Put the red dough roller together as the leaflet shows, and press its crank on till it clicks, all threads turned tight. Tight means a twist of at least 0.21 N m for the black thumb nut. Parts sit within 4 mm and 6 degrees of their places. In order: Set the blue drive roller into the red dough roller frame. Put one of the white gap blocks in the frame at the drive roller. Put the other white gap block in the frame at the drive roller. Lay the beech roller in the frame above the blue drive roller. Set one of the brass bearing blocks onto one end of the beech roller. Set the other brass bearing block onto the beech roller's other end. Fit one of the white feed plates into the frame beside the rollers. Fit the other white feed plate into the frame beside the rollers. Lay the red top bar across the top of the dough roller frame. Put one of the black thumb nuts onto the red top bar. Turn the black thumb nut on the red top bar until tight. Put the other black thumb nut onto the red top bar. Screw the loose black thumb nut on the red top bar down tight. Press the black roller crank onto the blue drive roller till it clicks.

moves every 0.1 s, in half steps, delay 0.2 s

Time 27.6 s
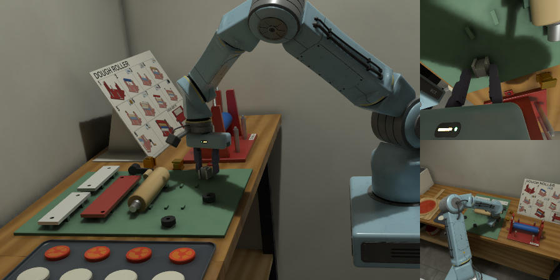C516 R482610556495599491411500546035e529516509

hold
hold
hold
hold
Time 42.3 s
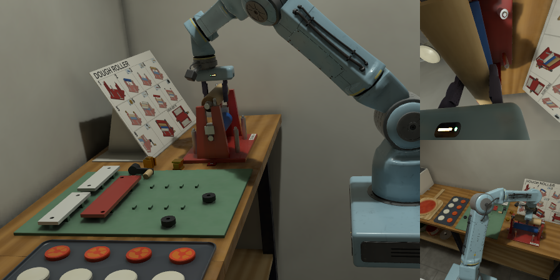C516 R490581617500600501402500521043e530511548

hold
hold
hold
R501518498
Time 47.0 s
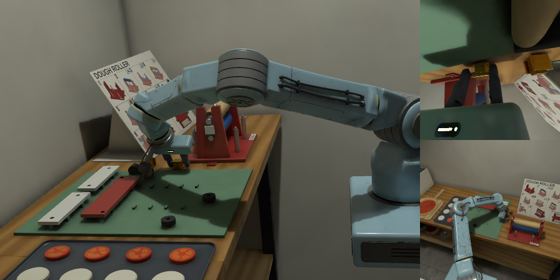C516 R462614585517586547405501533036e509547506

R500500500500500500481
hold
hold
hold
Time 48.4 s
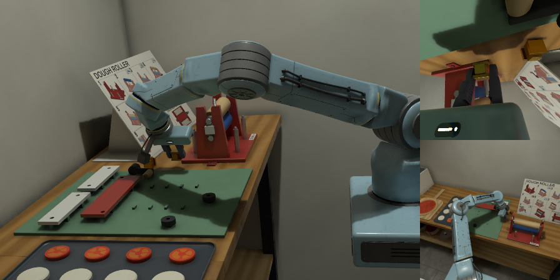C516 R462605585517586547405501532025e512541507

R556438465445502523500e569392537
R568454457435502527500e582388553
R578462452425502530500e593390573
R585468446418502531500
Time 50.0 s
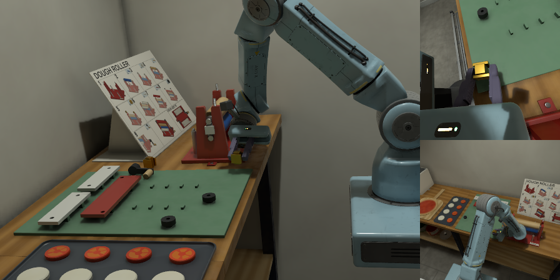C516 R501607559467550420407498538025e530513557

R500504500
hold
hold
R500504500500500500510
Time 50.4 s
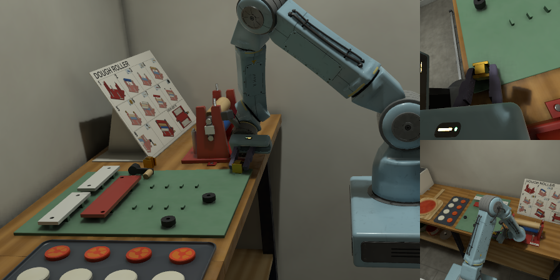C516 R502611559467550420407499538025e527517559

R497504501500500500507
hold
hold
hold
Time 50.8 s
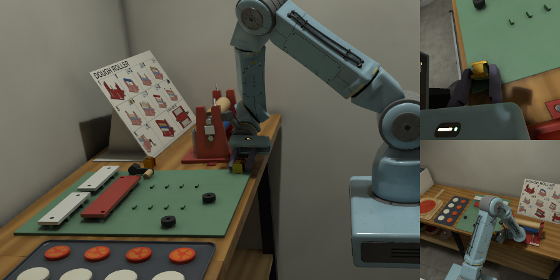C516 R501612559467550420407499538033e527517559

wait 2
R504486512502500501500
R506474522506498502500
R506472518525486513500
R503478508547472524500
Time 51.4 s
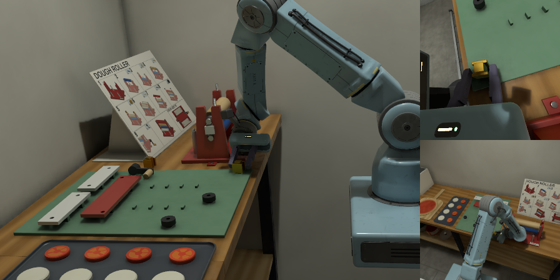C516 R502610561467551420407498538033e528516559

R502480494557458530500
R500484489562450528503
R499486487564446524500
R501486487561442521500
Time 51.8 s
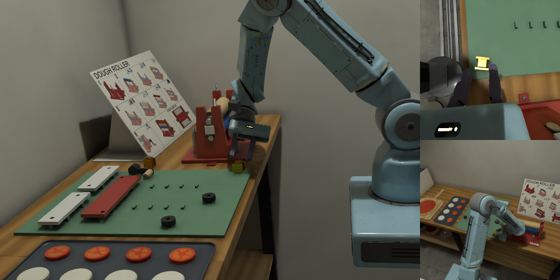C516 R503605562474571434404472508033e535507551

R500486489559438516500e545468434
R498486488558434511500e542474435
R499486487554432505500e537480442
R501484487550432499500e534486445
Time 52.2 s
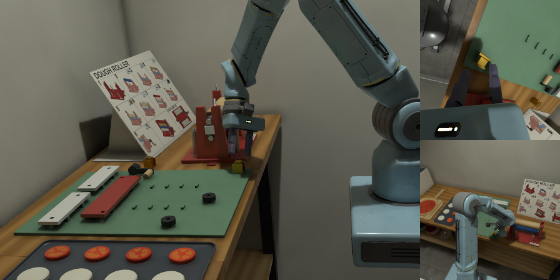C516 R502602560485592463418468452036e545498536

R499484487542440493500
R499488487534452492500
R500502489522468494500
R500512494510484496500
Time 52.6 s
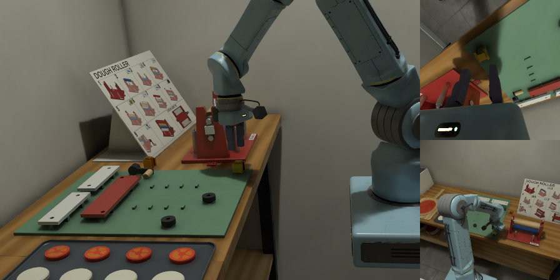C516 R502598557497600493452492412036e553495524

R501512498
hold
R501500498500500500500
hold
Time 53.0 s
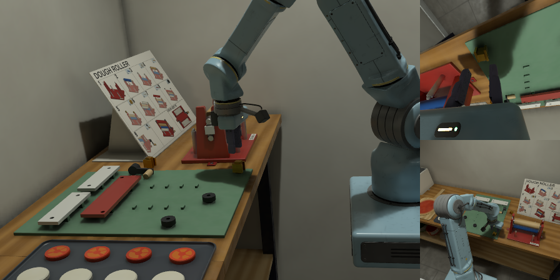C516 R502600556500600500462500407036e553496520

R500504500
R501522503
R503542503500502500500
R503548503
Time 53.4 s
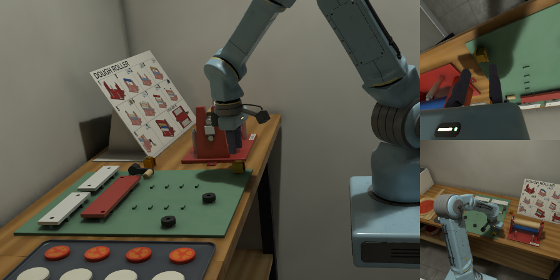C516 R502601556500600501463500407036e552496520

R503542503
R501522503
R499506502
R500500500
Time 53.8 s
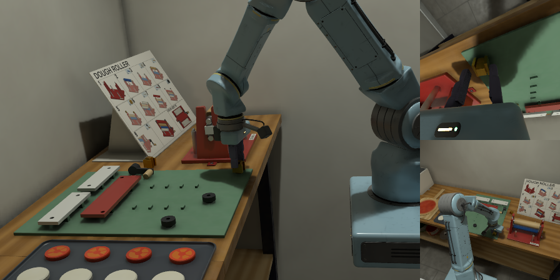C516 R503610556500600501462500408036e546499521

R500500500500500500480
hold
hold
hold
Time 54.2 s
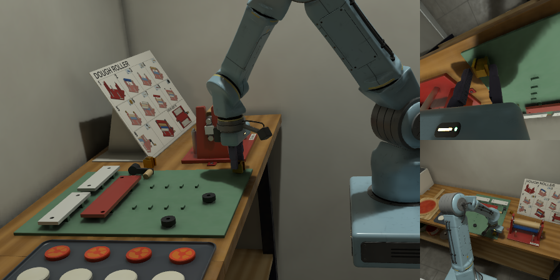C516 R503610556500600501462500408025e545500521

hold
hold
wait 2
R499480502
R500454506
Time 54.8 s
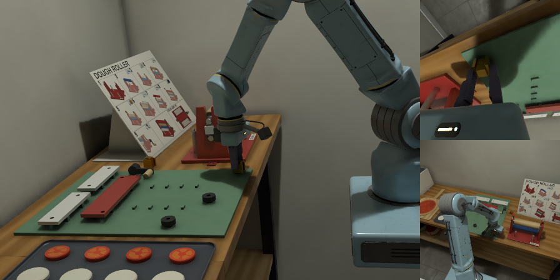C516 R503610556500600501462500408024e545500521

R500430522500498500500
R498414540500496500500e541474515
R497404555500494500500
R496404561500494500500
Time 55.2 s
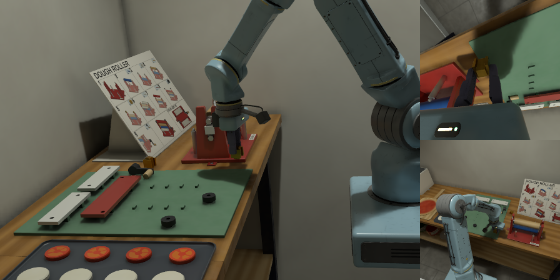C516 R503599560500600501463500407024e551496522

R496408572500494500500
R496414578500494500500
R495430586500494500500
R494444599500492500500
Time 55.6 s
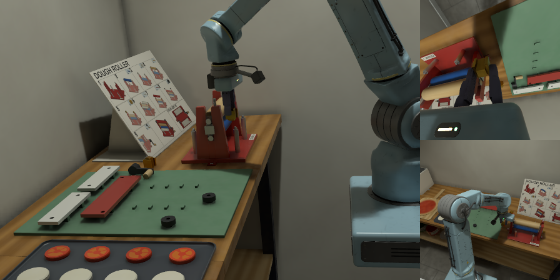C516 R502575577499600501467500405024e560491530

R494464610500492500500
R494482614500494500500e445528549
R495494617500494500500
R493498616500494500500
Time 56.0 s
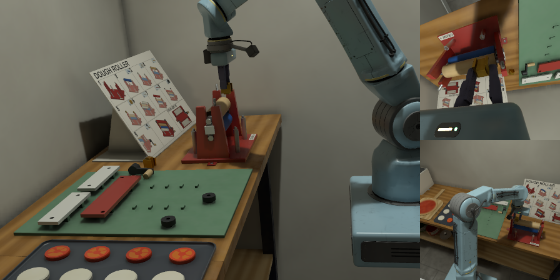C516 R501567597500600501472500404024e555493537

R495500617500494500500
R494502614502494501500
R496504598502496501500
R497508575
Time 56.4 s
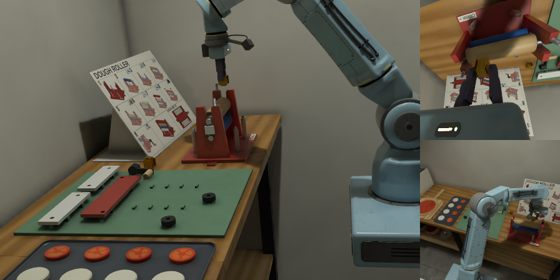C516 R500566623500600500477500403024e544501553

R498520542500498500500e481528531
R498528516
R499518502
R500506500
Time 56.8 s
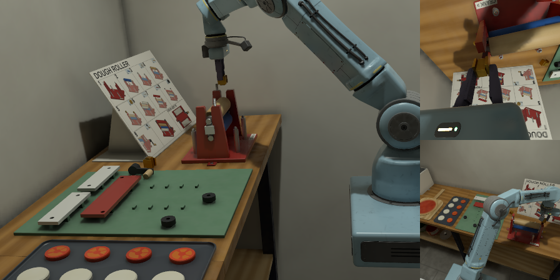C516 R499570637501600500479500402024e538509565

hold
hold
R500502500501500503500
R501506498
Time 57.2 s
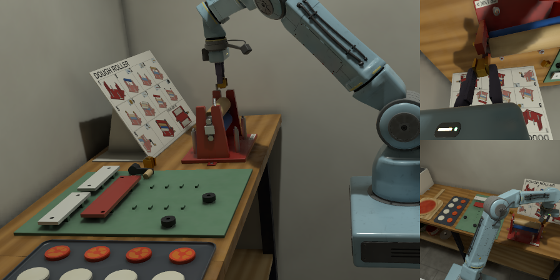C516 R499571637500600501479501402024e537510566

R501510498501500503500
R500512500
R502510501
R502510501
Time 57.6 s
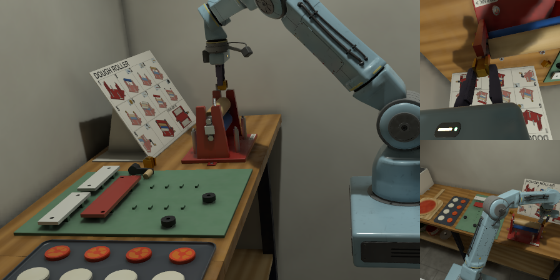C516 R499573637498600501479501402024e538509565

R500508500
hold
hold
hold
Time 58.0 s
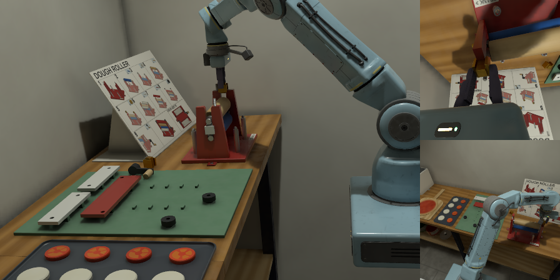C516 R499575637498600501479501402024e537510565

R500514500
R500526500
R500528500
R501520498
R500510500
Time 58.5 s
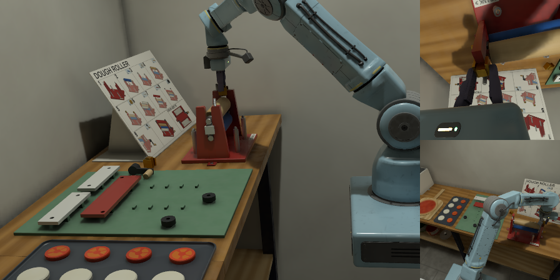C516 R499579637499600501479501402024e536511566

R500504500500500500510
R499502497500500500508
hold
hold
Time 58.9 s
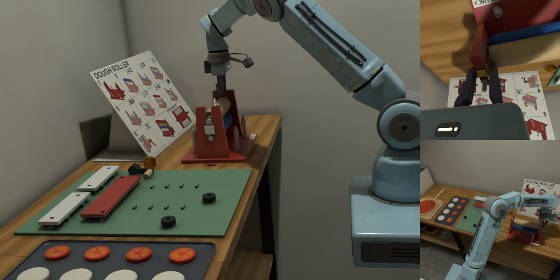C516 R499581637499600501479501402031e536511566

hold
hold
hold
R501480498
R498458495
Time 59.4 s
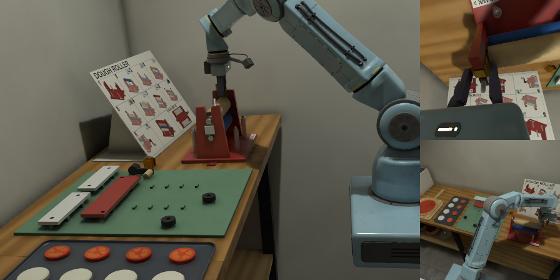C516 R499581636498600501479501402032e536511565

R488448486500502500500
R471454475500504500500
R449474455500506500500
R430496439498510499503e470512464
